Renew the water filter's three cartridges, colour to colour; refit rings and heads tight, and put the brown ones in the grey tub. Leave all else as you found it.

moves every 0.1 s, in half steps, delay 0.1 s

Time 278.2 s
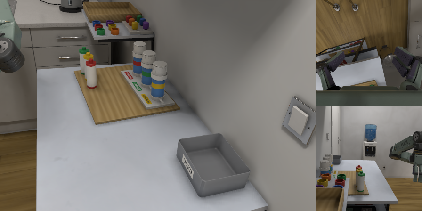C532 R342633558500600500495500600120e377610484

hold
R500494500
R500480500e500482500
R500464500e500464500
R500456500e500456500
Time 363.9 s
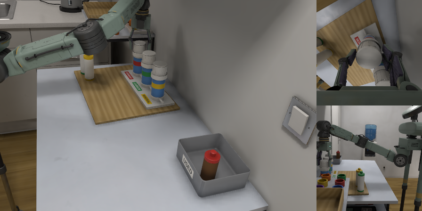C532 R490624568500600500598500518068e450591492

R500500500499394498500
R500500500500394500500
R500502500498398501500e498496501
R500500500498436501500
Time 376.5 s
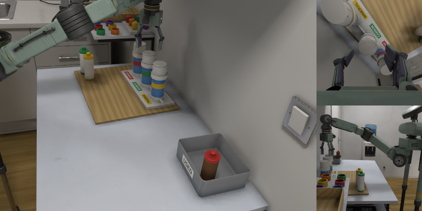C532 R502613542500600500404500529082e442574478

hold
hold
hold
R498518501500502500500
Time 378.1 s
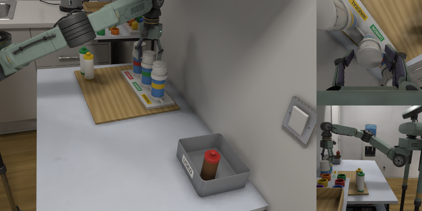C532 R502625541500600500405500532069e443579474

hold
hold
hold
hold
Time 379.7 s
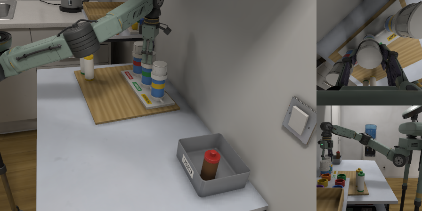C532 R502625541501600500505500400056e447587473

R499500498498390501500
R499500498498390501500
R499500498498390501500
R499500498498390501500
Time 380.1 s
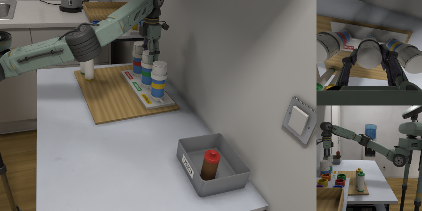C532 R502625541500600500569500428056e449590473

R499500498500390500500
R499500498500392500500
R499500498500394500500
R499500498500394500500e500498500
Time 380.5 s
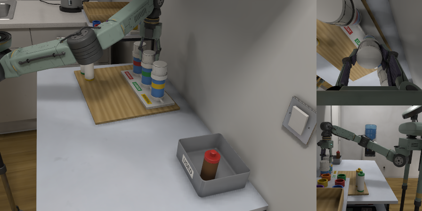C532 R502625541500600500600500502056e450593473

R499500498499392498500
R499500498499394498500
R502500499500392500500
R502500499500390500500
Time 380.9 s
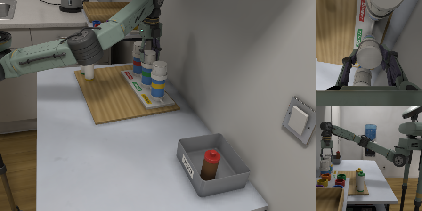C532 R502625541500600500568500574056e450593474

R500500500500392500500e497492499
R500500500500392500500e494484496
R500500500500394500500
R500500500500390500500
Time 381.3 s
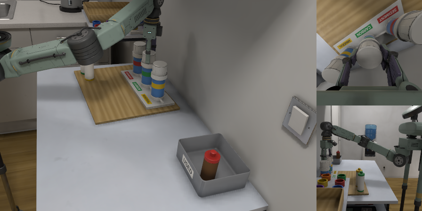C532 R502625541500600500493500600056e449592473

R500500500500400500500
R500500500500436500500
R500500500500476500500
hold
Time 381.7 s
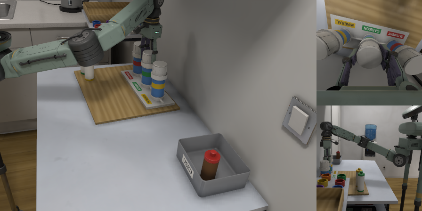C532 R502625541500600500439500579056e450594474

hold
R500500500500500500512
hold
hold
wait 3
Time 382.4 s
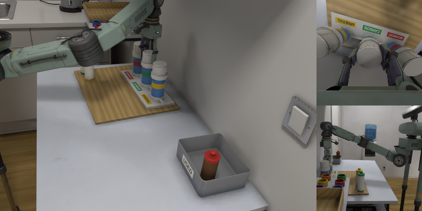C532 R502625541500600500439500579061e450594474

hold
hold
R500500500500508500500
R500500500500546500500
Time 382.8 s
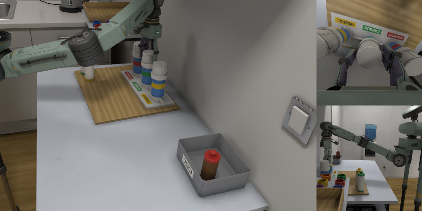C532 R502625541500600500439500579068e450593474

R500500500500584500500
R500500500500602500500
R500500500500608500500
R499500498500608500500
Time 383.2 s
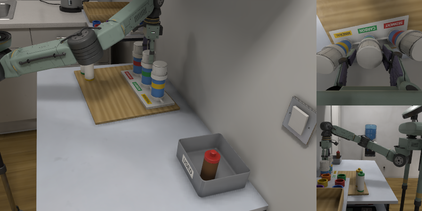C532 R502625541500600500496500600068e449591473

R500500500500610500500
R500500500500608500500
R500500500500606500500
R500500500500608500500
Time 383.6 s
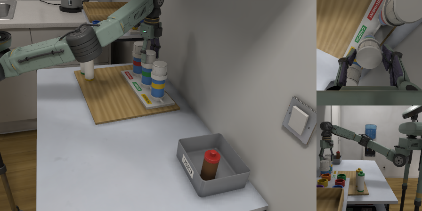C532 R502625541500600500571500571068e448589473

R500500500500606500500
R500500500500606500500
R500500500502606499500
R500500500500608500500
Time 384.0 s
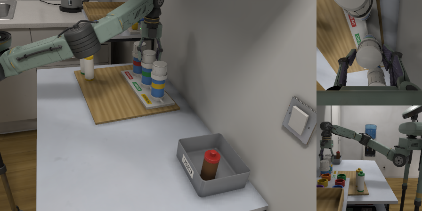C532 R502625541500600500599500488068e447586473

R499498498500608500500
R500500500500608500500
R500500500500606500500
R500500500500608500500
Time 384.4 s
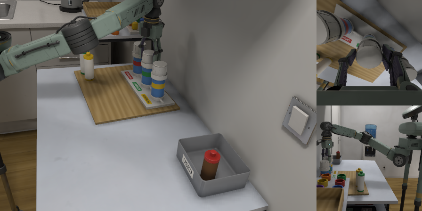C532 R502625541500600500559500419068e445582473

R500500500500606500500e497496499
R500498500500604500500
R500500500500606500500e502506499
R500500500499606498500
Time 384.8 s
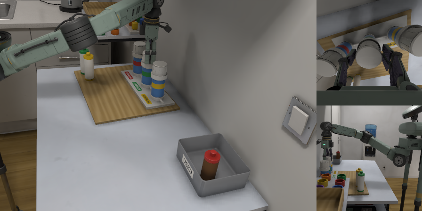C532 R502624541500600500484500401068e445581473

R500502500500602500500
R500498500500562500500
R500500500500522500500
hold
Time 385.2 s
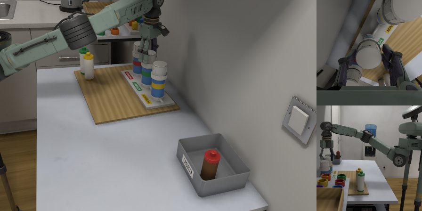C532 R501625541500600500440500420068e444580473

hold
R500500500500500500480
hold
hold
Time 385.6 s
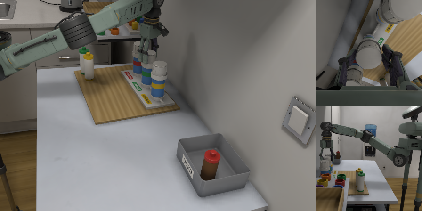C532 R502625541500600500439500421065e444580473

hold
hold
hold
R499500498500492500500
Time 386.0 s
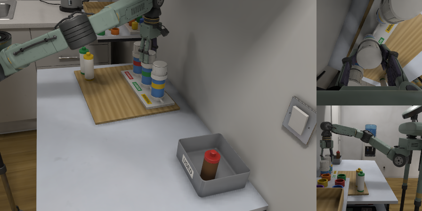C532 R502625541500600500439500421056e444580473

R499500498500454500500
R497500499500414500500
R497500499500396500500
R499500498500392500500
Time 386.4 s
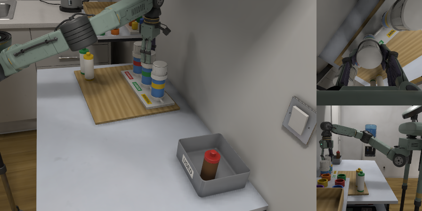C532 R502625541500600500478500403056e445583473

R499500498500392500500
R499500498500392500500
R499500498500390500500
R499500498500392500500
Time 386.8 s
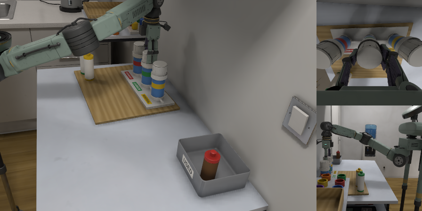C532 R502625541500600500555500416056e447586473

R499500498500392500500
R499500498500392500500
R499500498500394500500
R499498498500392500500
